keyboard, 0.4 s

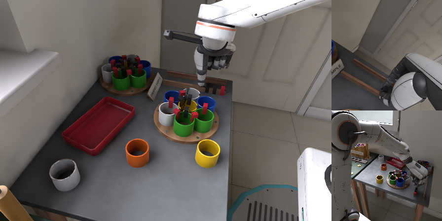R 144 443 654, 2 100 6, 29 -6 96, 1, tips 22 51 176, 23 81 177, 9 64 89, -14 61 80, -31 60 72. Base. Camera 493, 3 67 74, 100 -5 0

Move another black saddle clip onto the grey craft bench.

> f22 x1 thumb 0 -2 1 index 0 2 1
